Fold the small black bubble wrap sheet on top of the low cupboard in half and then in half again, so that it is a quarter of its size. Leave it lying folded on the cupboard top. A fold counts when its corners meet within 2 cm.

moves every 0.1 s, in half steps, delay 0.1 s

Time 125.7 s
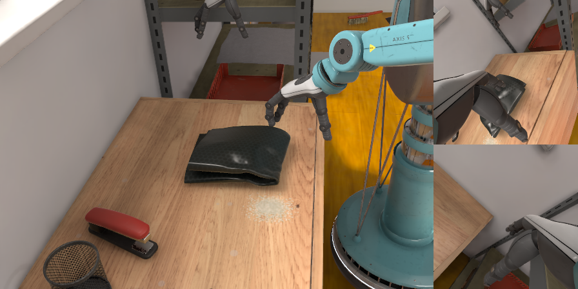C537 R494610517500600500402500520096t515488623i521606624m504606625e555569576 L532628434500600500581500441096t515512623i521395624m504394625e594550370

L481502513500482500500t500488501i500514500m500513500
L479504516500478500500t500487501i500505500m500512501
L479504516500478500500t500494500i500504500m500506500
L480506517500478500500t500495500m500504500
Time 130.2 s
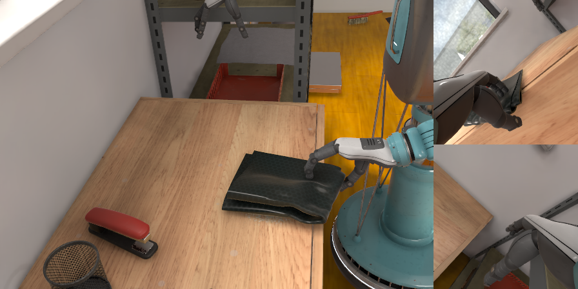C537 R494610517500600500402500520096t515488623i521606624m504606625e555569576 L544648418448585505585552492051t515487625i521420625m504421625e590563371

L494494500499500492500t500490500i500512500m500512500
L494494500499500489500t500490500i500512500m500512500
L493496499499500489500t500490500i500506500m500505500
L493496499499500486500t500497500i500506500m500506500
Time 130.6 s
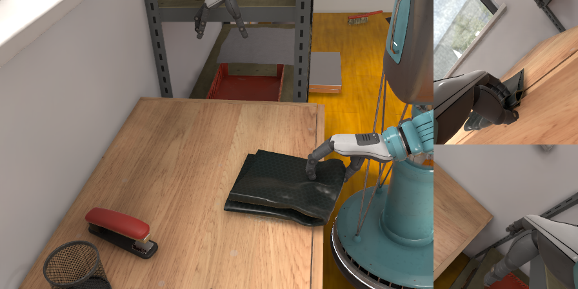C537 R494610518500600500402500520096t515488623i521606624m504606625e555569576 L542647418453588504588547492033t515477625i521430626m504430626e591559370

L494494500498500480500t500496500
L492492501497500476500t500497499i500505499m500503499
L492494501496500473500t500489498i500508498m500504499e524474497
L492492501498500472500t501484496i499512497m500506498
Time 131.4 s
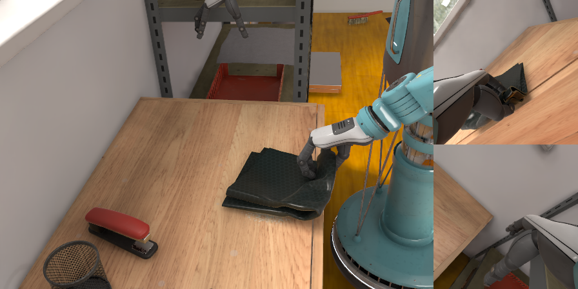C537 R494610517500600500402500520096t515488623i521606624m504606625e555569576 L540644418489599501599511491011t516464623i521440624m504437624e597549370

L492496501498500472500t499501501i500501500
L494496500498500475500t499501500
L494498500500500476500m500501500
L494498500498500477500i500501500
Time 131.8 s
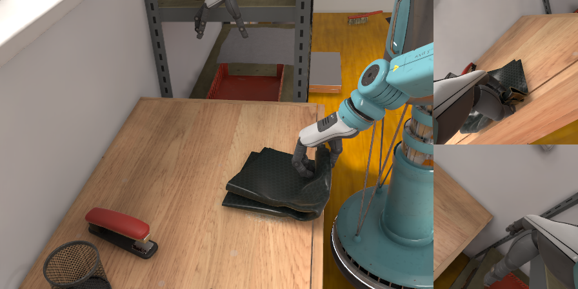C537 R494610517500600500402500520096t515488623i521606624m504606625e555569576 L539643418507600499599493490014t515467624i521440624m504438625e595548370

L497498500497500482500t500500501
L500500500499498486500
L500500500t500501500
Lt500499499
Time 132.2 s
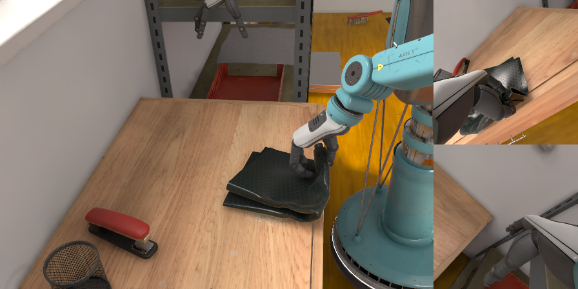C537 R494610517500600500402500520096t515488623i521606624m504606625e555569576 L539642418517598499598483491015t515469625i521441625m504438625e593549370

hold
Lt500499500
hold
L502500501500500497500t500505501i501494501m500495501
L503500503500502494500t500514501i501483502m500485502
L502500504498502493500t500520500i500477501m500479501
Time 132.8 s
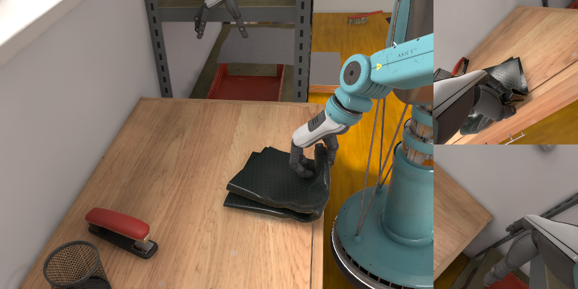C537 R494610517500600500402500520096t515488623i521606624m504606625e555569576 L539642418519598498598481491025t515474625i521435626m504433626e593549370

L499498504500500494500t500518500i500481500m500481500
L497498503501498493500t500511499i500487498m501486498
L497500503500500494500t500504500i500492499m501491499
L494500508498500496500i500494499m501494499
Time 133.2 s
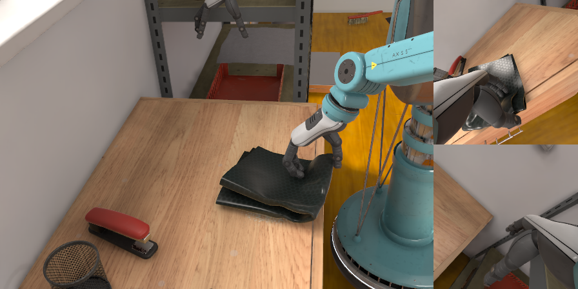C537 R494610517500600500402500520096t515488623i521606624m504606625e555569576 L539642419523597498597477491062t515491624i521415625m504414625e592550370

L491500511
L490500512m500498500
L488500511t500499500i500501501m500498501
L485500514t500492500i500507501m500502501
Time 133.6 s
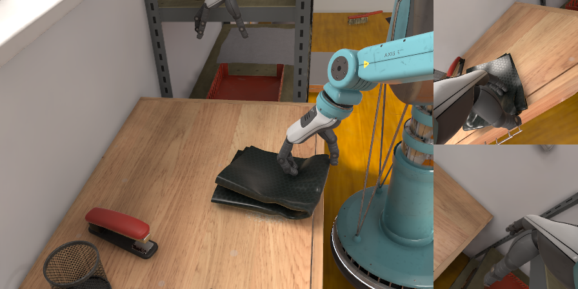C537 R494610517500600500402500520096t515488623i521606624m504606625e555569576 L537641421524597498597476491065t515491625i521412625m504411624e589553371

L482500518500498500500t501486498i499511500m500505500
L479500522501496498500t501485498i499512500m500506500
L479498522501496498500t501488498i500510499m500507499
L479498519500496500500t500495500m500506500
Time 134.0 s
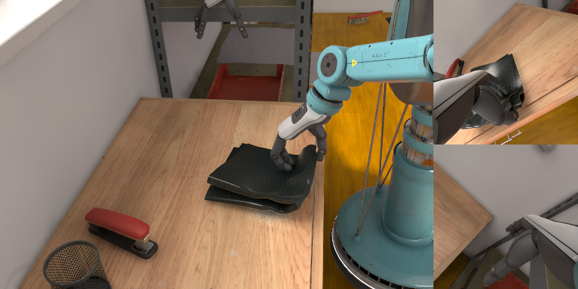C537 R494610517500600500402500520096t515488623i521606624m504606625e555569576 L533641425525597499597475493041t516476623i521424625m504417625e586558371

L477500520499496502500m500505500
L476502519499496504500t499501500i500501500m500504500
L476502519500496506500t499501500
L480502517501496508500t499501500m500502500
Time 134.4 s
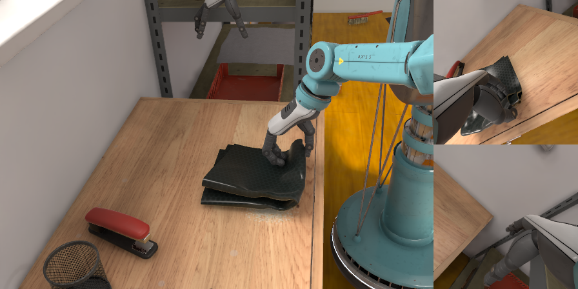C537 R494610517500600500402500520096t515488623i521606624m504606625e555569576 L528641429523597499597477496036t516476623i521427625m505422624e581563373

L484500515501496508500t500502501
L488494511501498508500
L489488509501500508500
L492476506501500508500
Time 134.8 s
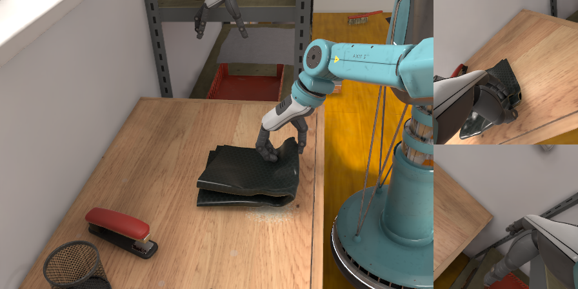C537 R494610517500600500402500520096t515488623i521606624m504606625e555569576 L525640432516599500599484498038t515478624i521427625m505423625e580565374

L495464506501500508500i500500501
L497456503501500508500
L500456500499500507500
L500464500499500507500m500501501
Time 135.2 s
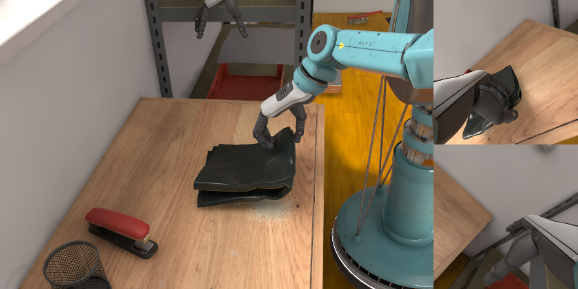C537 R494610517500600500402500520096t515488623i521606624m504606625e555569576 L524632433510599500599490498038t515478624i521427626m505423625e582561373

L502474501500500506500
L502486501502500504500
Lt500499500i500501500
Lm500501500
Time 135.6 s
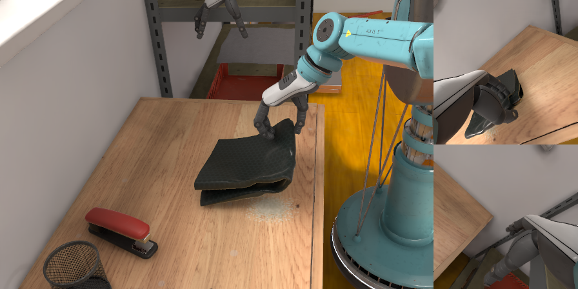C537 R494610517500600500402500520096t515488623i521606624m504606625e555569576 L524628433507600500600493498036t515477624i521428626m505424625e583559372

hold
hold
L492506509500498497500t500499500
L487512521500496494500i500501500
L481522531499496492500
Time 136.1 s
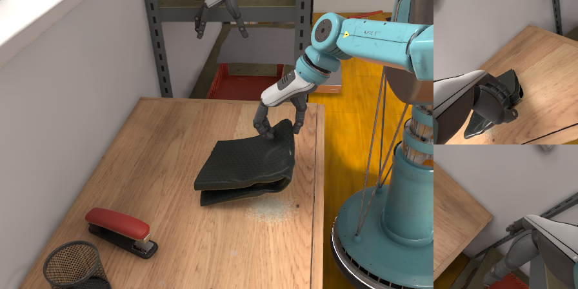C537 R494610517500600500402500520096t515488623i521606624m504606625e555569576 L523630435509600500600491499035t516477624i521428626m505425625e580562373

L481530534499496489500m500501500
L486534532499498492500
L489532528501498493500
L494528519500500494500
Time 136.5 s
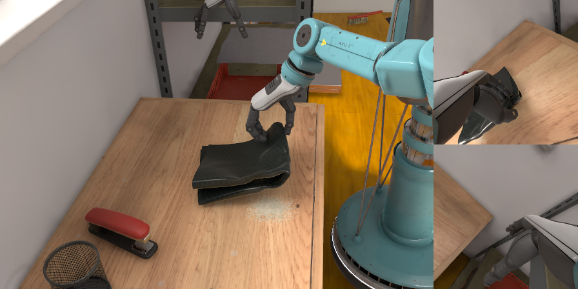C537 R494610517500600500402500520096t515488623i521606624m504606625e555569576 L520637442517599501599483501034t516477624i521429626m505426625e572572378

L497520513t500499500i500501500
L499512504
L500504500
Lm500501500
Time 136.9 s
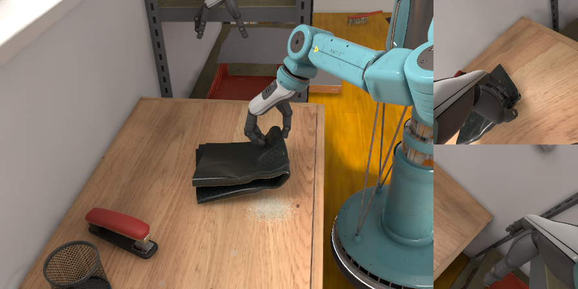C537 R494610517500600500402500520096t515488623i521606624m504606625e555569576 L520639443517599500599483501033t516476624i521429626m505426625e571575380

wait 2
Lt499508501i500492501m499492501
L502498501500500503500t499524501i500476501m499478501
L503498500500502503500t500534499i500468499m500469500
L503498500500502503500t500528498i500476498m500475499
